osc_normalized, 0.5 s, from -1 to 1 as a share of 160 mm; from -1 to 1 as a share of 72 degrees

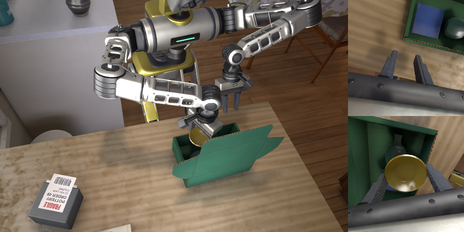R 444 -67 124, 0 0 -100, -94 -34 0, 78. L 365 92 122, 38 -2 -93, -6 -100 0, 34. Base. Camera 882 -389 952, -53 26 -81, 36 93 6

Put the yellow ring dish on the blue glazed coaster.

[0.185, 0.491, -0.044, -0.003, -0.003, -0.260, -0.32, 0.000, 0.000, 0.000, 0.000, 0.000, 0.000, 0.38, 0.000, 0.000, 0.000]
